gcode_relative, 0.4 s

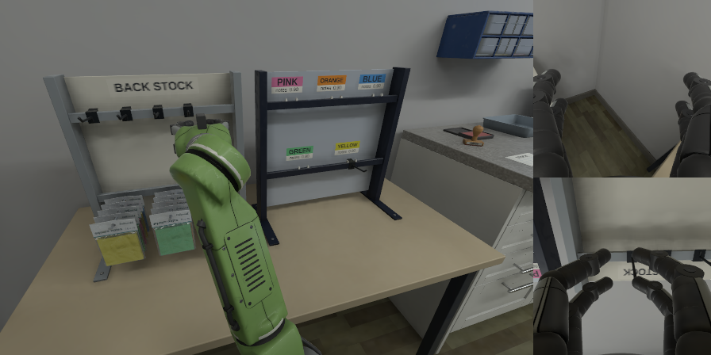R 653 86 349, 98 20 -9, -20 98 0, 22, tips 18 -19 147, 18 19 147, -18 19 147, -18 -19 147. L 325 587 371, 52 83 -20, 85 -48 21, 126, tips 18 74 147, 18 -74 147, -18 -74 147, -18 74 147. Base. Head -5 27. Camera 123 -6 510, 89 -8 -46, -9 -100 0

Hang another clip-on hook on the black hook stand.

T1 G91 G1 X-2.9 Y18.5 Z7.2 A0.0 B0.0 C0.0 S21.7
